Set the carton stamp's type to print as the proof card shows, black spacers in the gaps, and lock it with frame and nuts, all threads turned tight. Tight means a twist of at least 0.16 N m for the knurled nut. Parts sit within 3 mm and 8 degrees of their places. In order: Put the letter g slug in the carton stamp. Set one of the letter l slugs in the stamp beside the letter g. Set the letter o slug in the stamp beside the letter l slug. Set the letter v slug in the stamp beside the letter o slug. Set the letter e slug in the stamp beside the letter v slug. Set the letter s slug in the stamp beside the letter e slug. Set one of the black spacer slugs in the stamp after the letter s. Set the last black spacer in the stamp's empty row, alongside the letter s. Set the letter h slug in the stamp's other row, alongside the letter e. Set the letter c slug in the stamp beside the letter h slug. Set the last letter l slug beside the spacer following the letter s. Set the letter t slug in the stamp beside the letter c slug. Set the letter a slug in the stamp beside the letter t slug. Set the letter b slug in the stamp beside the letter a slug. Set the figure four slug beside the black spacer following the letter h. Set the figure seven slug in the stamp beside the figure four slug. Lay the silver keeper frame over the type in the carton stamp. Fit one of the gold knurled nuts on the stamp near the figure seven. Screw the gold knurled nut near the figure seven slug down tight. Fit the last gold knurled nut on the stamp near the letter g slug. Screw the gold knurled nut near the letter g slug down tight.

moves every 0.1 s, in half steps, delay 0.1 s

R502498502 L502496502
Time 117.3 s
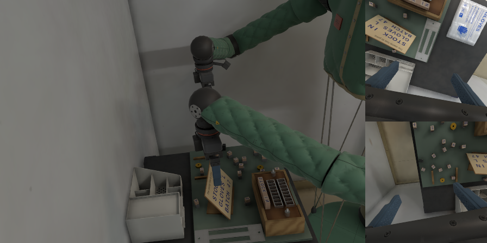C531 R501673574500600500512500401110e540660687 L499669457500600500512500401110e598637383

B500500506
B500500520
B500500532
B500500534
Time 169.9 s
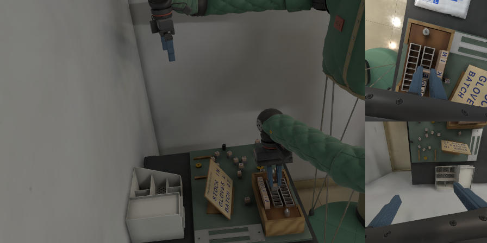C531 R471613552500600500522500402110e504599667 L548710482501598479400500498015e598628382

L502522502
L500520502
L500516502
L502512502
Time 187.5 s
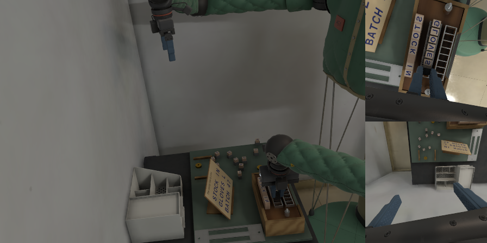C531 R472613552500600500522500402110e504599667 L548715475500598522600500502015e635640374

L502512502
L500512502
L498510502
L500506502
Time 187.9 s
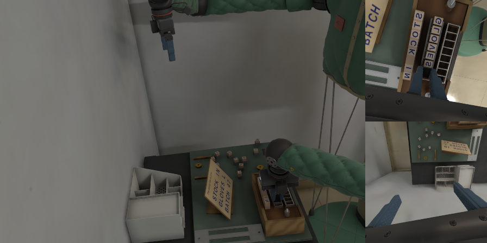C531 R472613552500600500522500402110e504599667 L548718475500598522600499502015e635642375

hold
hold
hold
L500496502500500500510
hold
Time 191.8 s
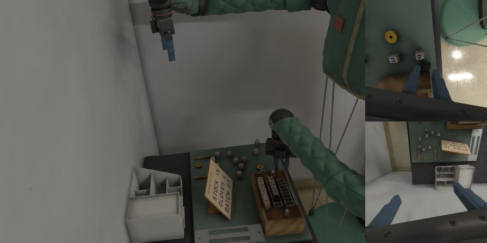C531 R471613552500600500522500402110e504599667 L562730522500600500595500469025e602671403

L502518500500498500485
L502512500
hold
hold
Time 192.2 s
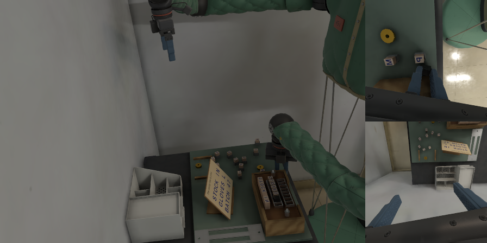C531 R472613552500600500522500402110e504599667 L562734522500600500596500471015e603672404

L500496500
L500482500e488490498
L502462500e484484494
L502430496500494500500e484478492
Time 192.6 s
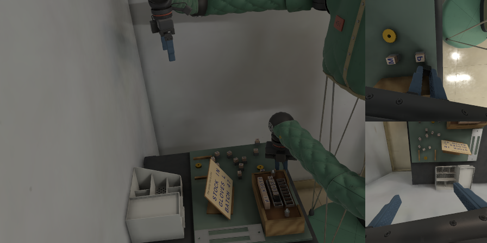C531 R471613552500600500522500402110e504599667 L562730522500600500596500471015e602671403

L502400492500490500500e482470487
L499386478500486500500e485460478
L497386460500482500500e495450468
L494410430500480500500e524440447
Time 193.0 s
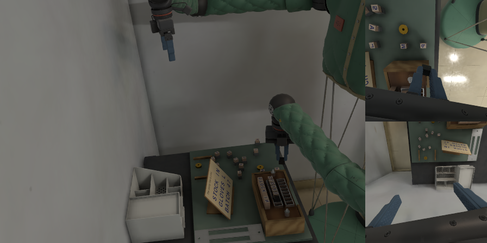C531 R471613553500600500522500402110e504599667 L561707517500600500598500481015e600662398

L491442402500480500500e558434430
L491486386500482500500e584436428
L489520382500482500500e594444435
L489542390500484500500e589454449
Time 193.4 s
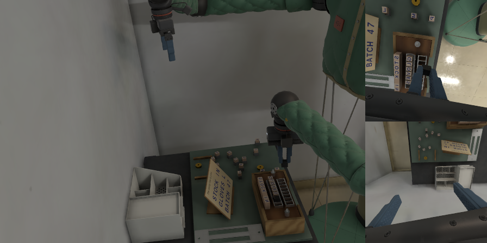C531 R472613552500600500522500402110e504599667 L559701496500600500600500494015e612652386

L491550410498486500500
L494546446
L497536480
L498518496
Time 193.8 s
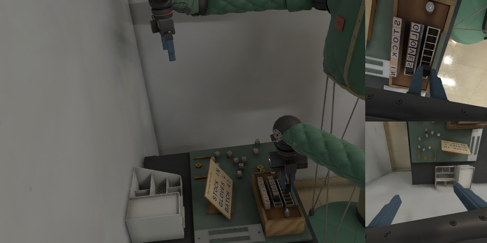C531 R472613552500600500522500402110e504599667 L557712480500600500600500502015e628644377

hold
hold
hold
hold
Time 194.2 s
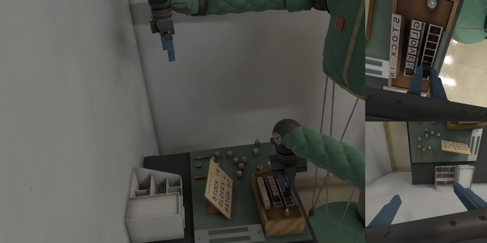C531 R472613552500600500522500402110e504599667 L557713479500600500600500502015e629645377

L502498504
hold
hold
hold
L502504504500498500500
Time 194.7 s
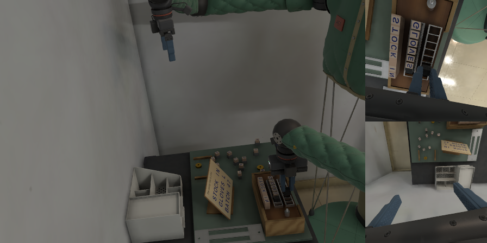C531 R472613552500600500522500402110e504599667 L557713479500600500600500502015e629645377

L502512504500496500500
L502514502
L500514502
L500512502
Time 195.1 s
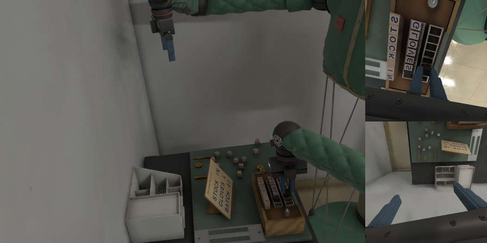C531 R472613552500600500522500402110e504599667 L557716480500600500600500503015e629647378

L500512502
hold
hold
hold
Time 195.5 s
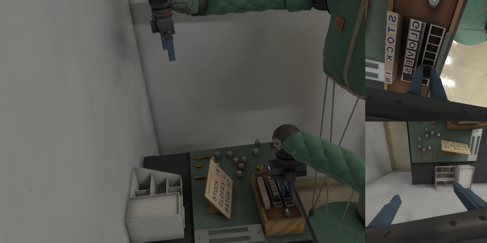C531 R472613552500600500522500402110e504599667 L556718480500600500600500503015e629647378

L500500502500500500510
hold
hold
hold
hold
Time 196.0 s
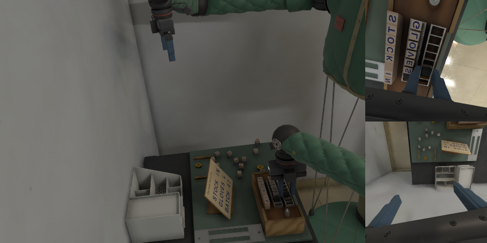C531 R471613552500600500522500402110e504599667 L556719480500600500600500503025e629648378

hold
L502488502
L502474502
L492458516500508500500
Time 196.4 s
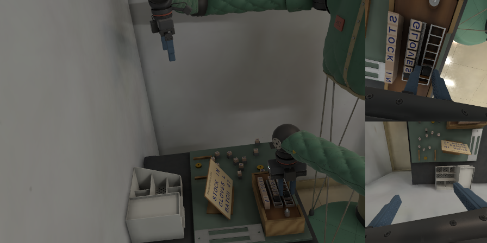C531 R472613552500600500522500402110e504599667 L556716480500600500600500503025e629647378

L475448545502522500500e438504518
L458458573504546500500e407516535
L445484594506574500500e388526553
L443506604506590498497e380530566
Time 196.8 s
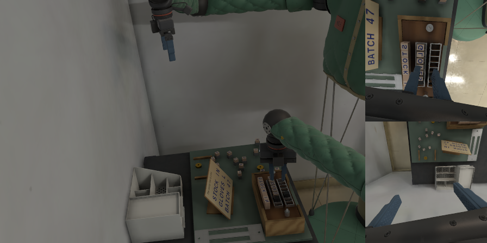C531 R472613552500600500522500402110e504599667 L549709491501600502597500476025e618648382

L443514604506594496500e380524572
L443518604508596494500e380518578
L445518602506596494500e380512584
L445518602506598494500e381506592
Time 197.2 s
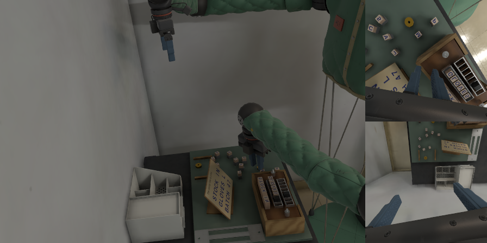C531 R471613552500600500522500402110e504599667 L536713514508600504557499418022e592653397

L443518600504598492500e383498599
L445518596502596492500e389492605
L443518598500598492500e391486615
L443518594498596494500e399482619
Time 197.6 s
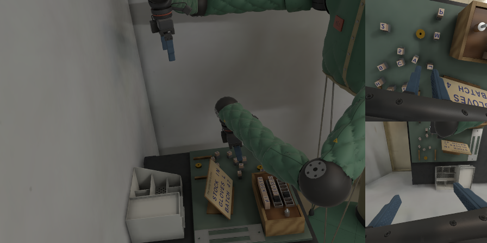C531 R471613553500600500522500402110e504599667 L521718539516599496476500403022e560652425

L443518594498596494500e406478625
L445522590496584494500e422480622
L445524588498566496500e435486620
L458526567498542500500
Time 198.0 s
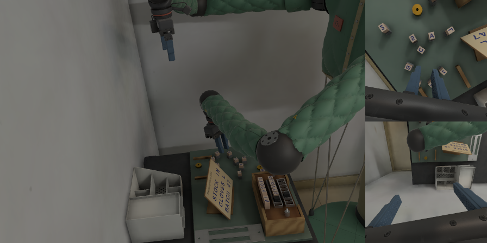C531 R471613553500600500522500402110e504599667 L508724559515598483424500436022e542647452

L477524537500518502500
L492518512
L500508500
hold
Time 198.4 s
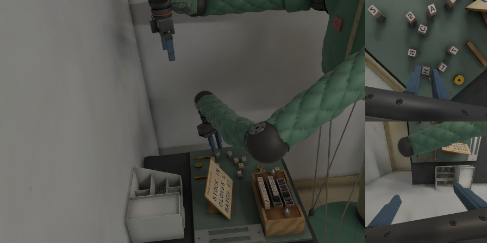C531 R471613553500600500522500402110e504599667 L505728564513598482419500442022e540648458

L502496500500500500500
hold
L500502504500502500503
L496510508500504500500
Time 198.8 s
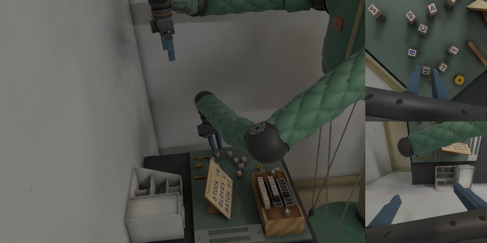C531 R471613553500600500522500402110e504599667 L505728565513598482418500442022e540648459

L494518508500504500500
L498522504
L502518500500500500485
L502508498
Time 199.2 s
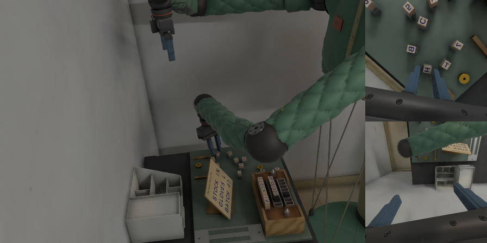C531 R471613553500600500522500402110e504599667 L504733566513597482417500444025e540650461

hold
hold
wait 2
L502490498
L502476498
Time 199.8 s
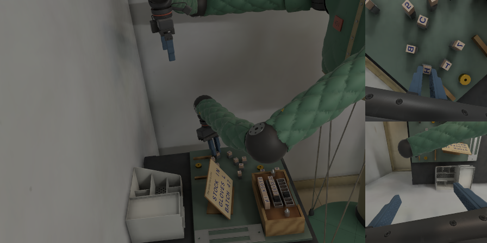C531 R471613553500600500522500402110e504599667 L504734566513597481417500444015e540651461

L512456486502502502500
L525436465502506500500
L540432439500512500500e508464436
L554446416498516500500e518462417
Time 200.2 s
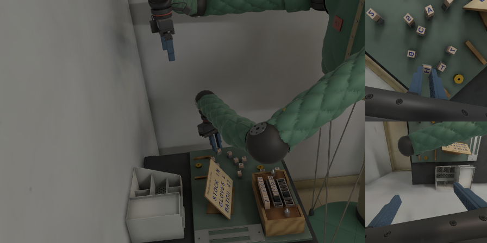C531 R471613553500600500522500402110e504599667 L507723561511598482415500447015e541644451

L563462404500520498500e529468407
L565470402500522498500
L567476402500522498500
L567478402498522500500
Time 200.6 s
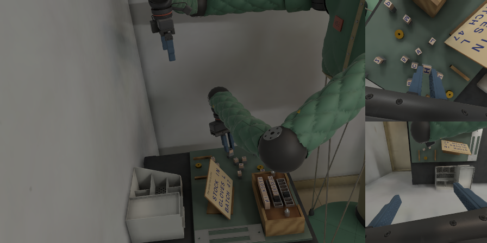C531 R472613553500600500522500402110e504599667 L520715541508598480408500460015e550638429

L565478402498522500500e553466406
L565476400500520498500e559464408
L565478400500520498500e565464410
L565478400500522500500
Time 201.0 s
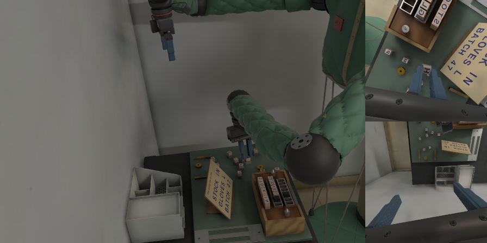C531 R471613553500600500522500402110e504599667 L534711519505598479403500476015e563630408

L567478400498522500500
L567478400498522500500
L563486406500520498500
L559498412500514498500e590470431
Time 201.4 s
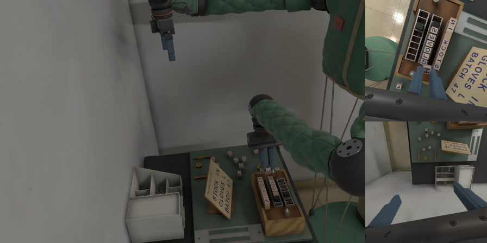C531 R472613552500600500522500402110e504599667 L548706497501598479400500493015e583622389

L546510435498508500500e567482454
L525518463e537500479
L510518486e514508494
L502508500500500500500e498502502
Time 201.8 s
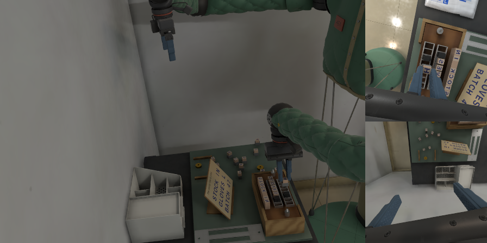C531 R472613552500600500522500402110e504599667 L556709484500598478400500498015e594620382

hold
hold
hold
L504508502
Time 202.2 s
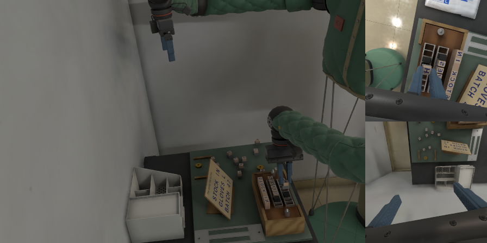C531 R471613552500600500522500402110e504599667 L556710484500598478400500498015e594620382

L504518504500502500500
L502520504
L502518502
L502516502
